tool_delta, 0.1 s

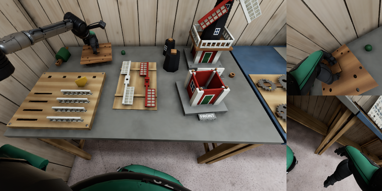R 451 647 -139, -1 100 1, 29 -1 96, 96, tips 15 -12 123, 21 106 124, 4 106 125, -13 107 122, -28 104 102. L -285 428 642, 0 100 0, 17 0 -99, 30, tips 15 -24 124, 23 -69 125, 6 -69 125, -10 -40 60, -21 -40 55. Base. Head 17 49. Camera 1316, -2 81 59, 100 3 0

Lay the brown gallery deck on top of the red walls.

R500500500t500500500i500500500m500500500r500500500l500500500 L538530476500500515485t503473491i499515496m500513495r500500497l500500499 B500500500 E499499
